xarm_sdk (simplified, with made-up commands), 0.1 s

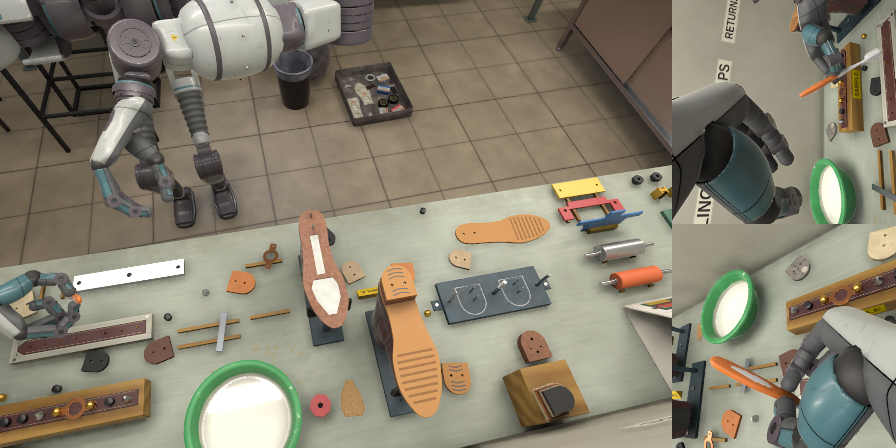R 847 -97 165, -22 90 -38, 84 -3 -55, 0, tips 26 42 133, 27 70 135, 9 55 78. L 763 91 304, 63 32 -71, -56 81 -14, 27, tips 22 -34 153, 30 -81 154, 6 -83 154. Base. Camera 1228 276 909, -48 16 -86, 27 96 3
right.set_servo_cartesian([846.6, -96.7, 165.3, -124.7, -48.3, 40.8])
right.set_gripper_position(3)
right.move_thumb(25.6, 42.0, 133.0)
right.move_index(27.1, 70.3, 135.2)
right.move_middle(8.6, 55.4, 78.3)
left.set_servo_cartesian([762.5, 91.0, 303.6, -168.8, 43.8, -137.4])
left.set_gripper_position(191)
left.move_thumb(21.9, -34.5, 152.6)
left.move_index(29.6, -80.5, 154.2)
left.move_middle(6.1, -82.6, 154.1)
base.move(0.0, 0.0, 0.0)

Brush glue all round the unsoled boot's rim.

right.set_servo_cartesian([856.4, -55.2, 161.6, -110.3, -52.1, 30.0])
right.set_gripper_position(0)
right.move_thumb(26.2, 45.3, 131.9)
right.move_index(28.0, 67.0, 133.3)
right.move_middle(8.6, 55.4, 78.2)
left.set_servo_cartesian([779.2, 111.1, 299.6, -170.3, 49.9, -145.5])
left.set_gripper_position(216)
left.move_thumb(21.7, -32.0, 153.1)
left.move_index(29.6, -83.3, 154.7)
left.move_middle(6.0, -83.2, 154.0)
base.move(-0.1, 0.1, 0.0)
